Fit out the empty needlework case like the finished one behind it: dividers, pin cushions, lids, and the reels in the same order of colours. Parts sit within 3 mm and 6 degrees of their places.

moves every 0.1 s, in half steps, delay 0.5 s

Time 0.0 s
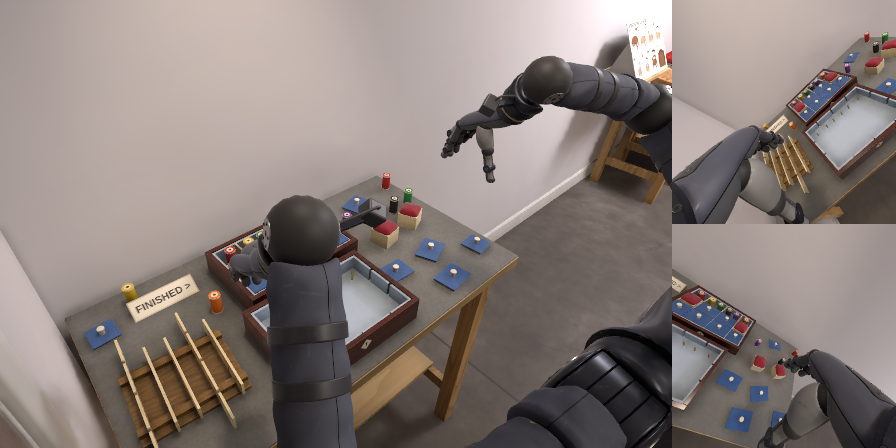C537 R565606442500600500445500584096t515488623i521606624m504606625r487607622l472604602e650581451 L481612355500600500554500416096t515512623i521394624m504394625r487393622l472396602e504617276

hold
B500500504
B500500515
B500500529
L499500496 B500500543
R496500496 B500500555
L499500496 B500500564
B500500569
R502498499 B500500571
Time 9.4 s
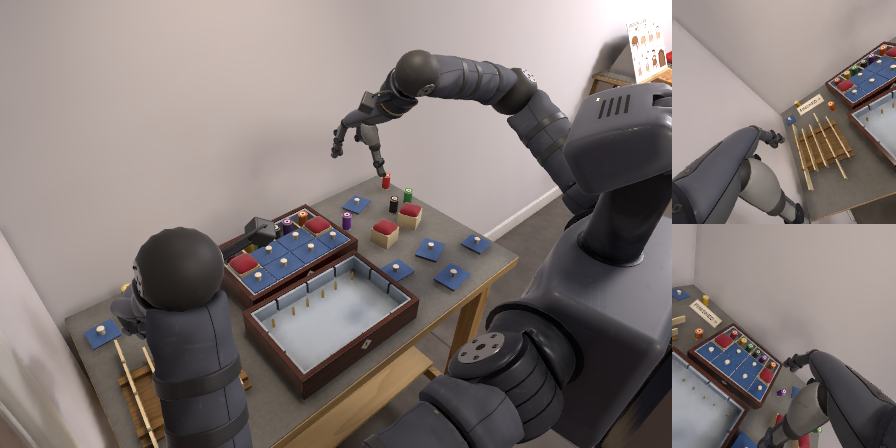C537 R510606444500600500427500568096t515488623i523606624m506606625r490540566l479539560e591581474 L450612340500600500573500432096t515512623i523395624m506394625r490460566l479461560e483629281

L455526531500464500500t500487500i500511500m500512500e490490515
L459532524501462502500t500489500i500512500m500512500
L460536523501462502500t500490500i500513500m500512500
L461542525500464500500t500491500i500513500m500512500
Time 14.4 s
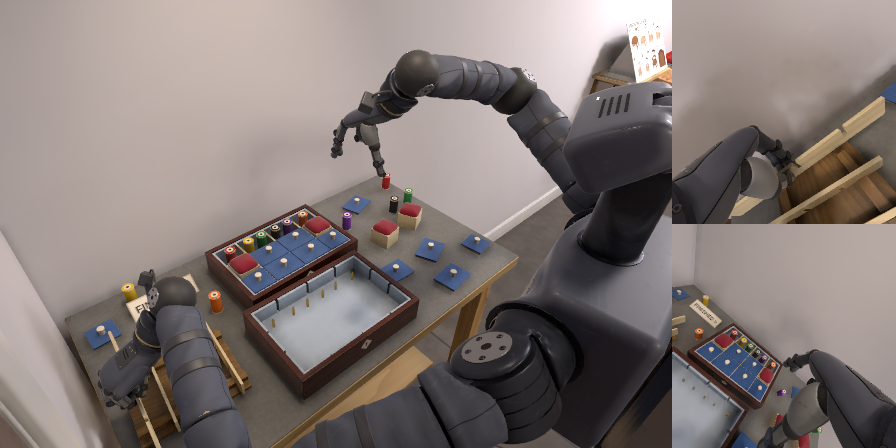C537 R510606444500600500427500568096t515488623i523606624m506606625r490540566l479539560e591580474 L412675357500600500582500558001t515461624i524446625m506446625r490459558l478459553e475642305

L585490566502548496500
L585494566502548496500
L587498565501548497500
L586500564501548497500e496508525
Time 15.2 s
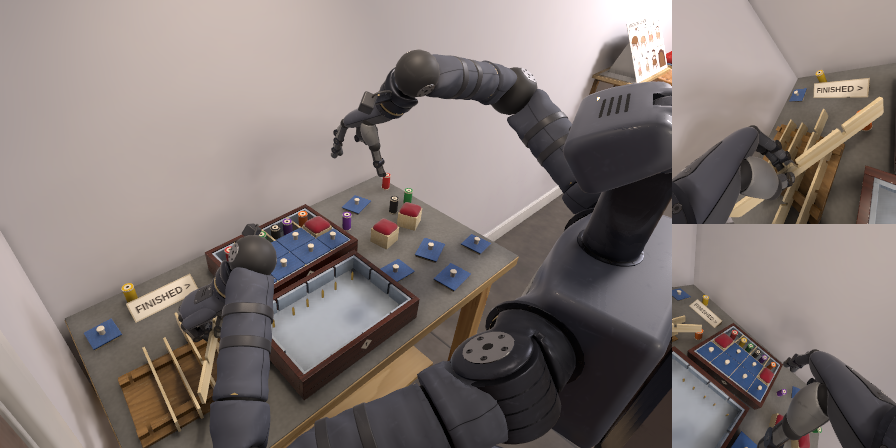C537 R510606444500600500427500568096t515488623i523606624m506606625r490540566l479539560e591580474 L445661382503600501600497498001t515461624i523445625m506446625r490457555l478458551e475641305

L578510559501542497500
L571510554501540497500
L560510544501534497500
L545510534501524497500
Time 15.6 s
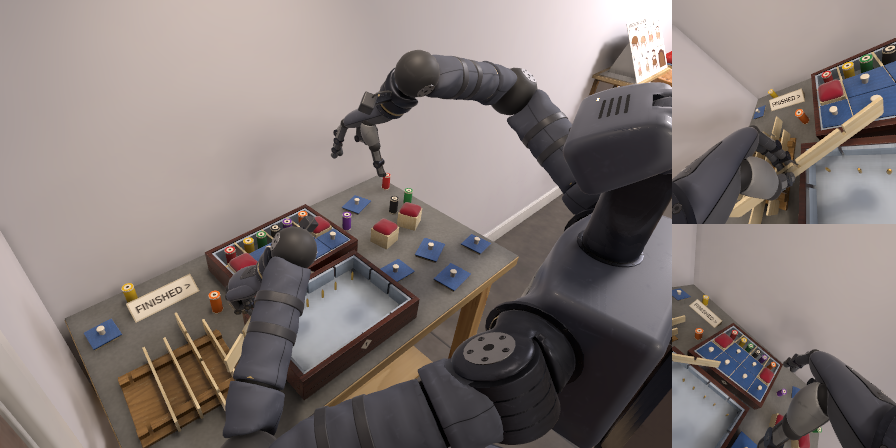C537 R510606444500600500427500568096t515488623i523606624m506606625r490540566l479539560e591581474 L464662396504600500593496463001t515461624i523445625m506446625r490457555l478458551e474643313

L528510521499516498500
L516508512500510500500
L507504505
hold
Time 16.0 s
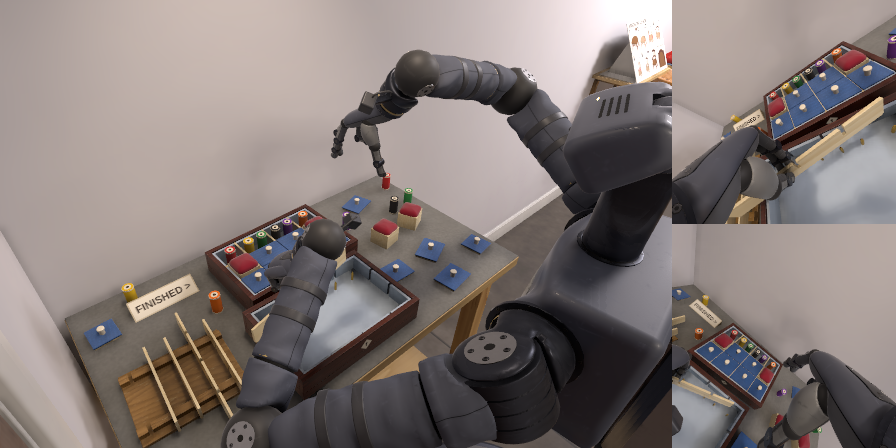C537 R510606444500600500427500568096t515488623i523606624m506606625r490540566l479539560e591580474 L481664409506600498575494434001t515461624i523445625m506446625r490457555l478458551e474647323

hold
L500500500
hold
hold
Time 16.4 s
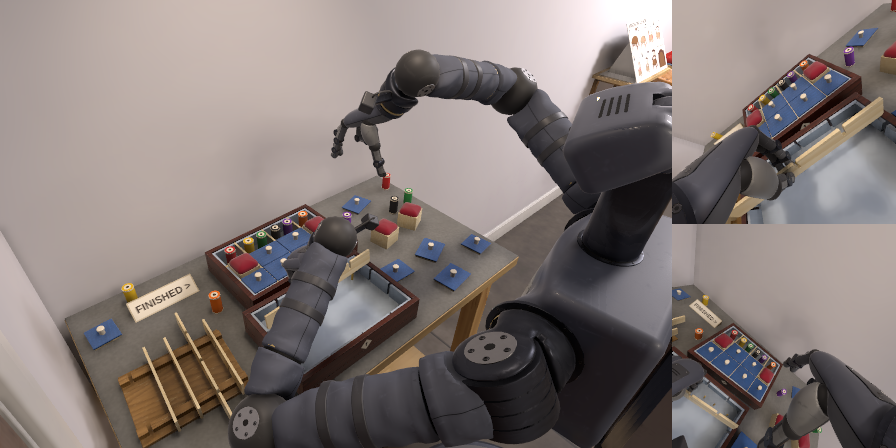C537 R510606444500600500427500568096t515488623i523606624m506606625r490540566l479539560e591580474 L488666414507600496566493425001t515461624i523445625m506446625r490457555l478458551e475648328

L501500497506504503500
L502502496510506506500
L504502495511506507500
L504500495510504506500
L501504497
L500508500
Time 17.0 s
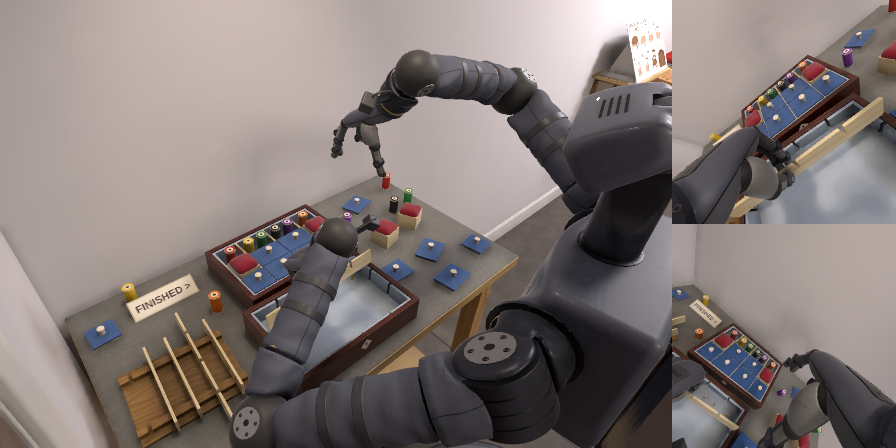C537 R510606444500600500427500568096t515488623i523606624m506606625r490540566l479539560e591580474 L489666415506600497565494424001t515461624i523445625m506446625r490457555l478458551e475649328

L500514500502502499500
L500516500
L499512498
L499506498
